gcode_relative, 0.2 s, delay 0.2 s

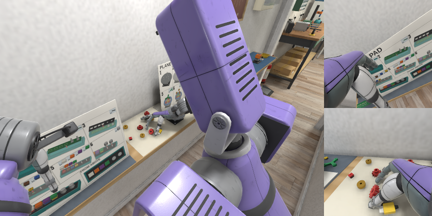R 479 -166 902, 1 64 -77, 100 -5 -3, 83, tips 14 18 128, 21 78 127, 4 153 102, -18 145 98. L 391 308 1173, 0 0 -100, -100 0 0, 96, tips 15 12 123, 21 -106 124, 4 -106 125, -13 -107 122. Base. Camera 33 302 1544, 50 -62 -61, -76 -65 3

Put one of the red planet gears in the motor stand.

T1 G91 G1 X0.0 Y0.0 Z0.0 A0.0 B0.0 C0.0 S73.6
T1 M100 (thumb) 0.2 7.7 0.0
T1 M100 (index) -0.1 -5.3 -0.2
